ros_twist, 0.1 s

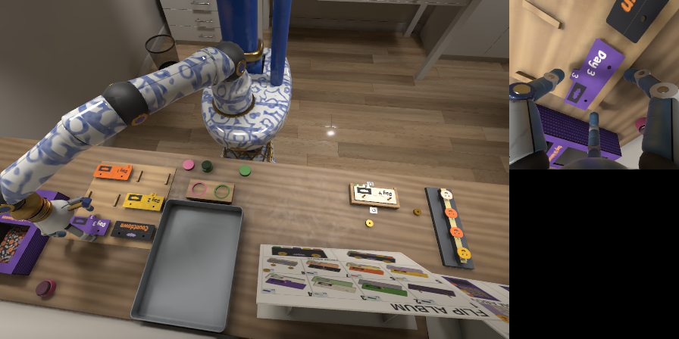R 560 -403 43, -1 0 -100, 100 0 -1, 98, tips 0 -57 147, 49 28 147, -49 28 147. Base. Camera 682 168 746, -47 -8 -88, -12 99 -2

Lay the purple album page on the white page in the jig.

twist: {linear: {x: -0.005, y: 0.005, z: -0.056}, angular: {x: 0.00, y: 0.00, z: 0.00}}
gripper: {position: 0.098}
thumb: {thumb_x: 0.000, thumb_y: 0.000, thumb_z: 0.000}
index: {index_x: 0.000, index_y: 0.000, index_z: 0.000}
middle: {middle_x: 0.000, middle_y: 0.000, middle_z: 0.000}
cmd_vel: {linear: {x: 0.000, y: 0.000}, angular: {z: 0.00}}
